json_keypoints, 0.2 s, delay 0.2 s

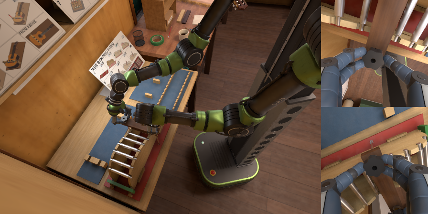R 671 -57 1022, -5 -4 -100, -75 -66 6, 26, tips 0 -24 144, 12 20 146, -12 20 146. L 520 33 1021, 2 6 -100, -33 -94 -6, 27, tips 0 22 145, 12 -22 146, -12 -21 146. Base. Camera 483 480 1846, -1 -56 -83, -98 17 -10
{"right": {"points": [677.4, -52.9, 1141.5, 688.6, -42.1, 1020.3, 653.7, -72.5, 1023.2], "thumb": [0.0, -23.8, 144.0], "index": [11.5, 19.6, 146.2], "middle": [-11.5, 19.7, 145.7]}, "left": {"points": [517.2, 25.9, 1141.3, 512.3, 11.0, 1020.0, 527.8, 55.0, 1023.0], "thumb": [0.0, 22.1, 144.6], "index": [11.5, -22.1, 146.1], "middle": [-11.5, -21.4, 146.0]}, "base": [0.0, 0.0, 0.000]}

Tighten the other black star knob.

{"right": {"points": [676.4, -53.6, 1143.3, 694.9, -44.9, 1022.3, 648.6, -67.4, 1024.5], "thumb": [0.0, -26.8, 144.4], "index": [11.5, 23.4, 146.6], "middle": [-11.5, 23.6, 146.2]}, "left": {"points": [516.2, 26.4, 1142.3, 505.3, 9.4, 1021.0, 535.3, 53.8, 1023.9], "thumb": [0.0, 26.6, 144.9], "index": [11.5, -26.5, 146.5], "middle": [-11.5, -24.8, 146.4]}, "base": [-0.1, 0.0, 0.000]}
